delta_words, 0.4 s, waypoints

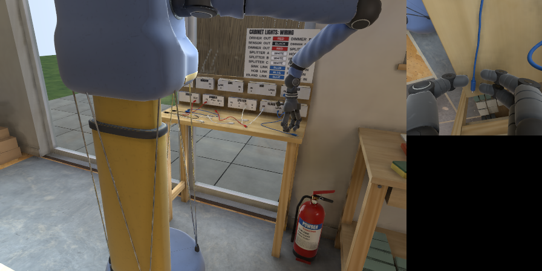R 477 505 1358, 6 99 -8, 70 1 71, 20, tips 0 -22 159, 15 21 160, -15 20 160. Camera 1377, 1 37 93, 100 -1 0

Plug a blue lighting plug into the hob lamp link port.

R right 13 down 20 near 13 cw 1 close 1t500500500i500500500m500500500
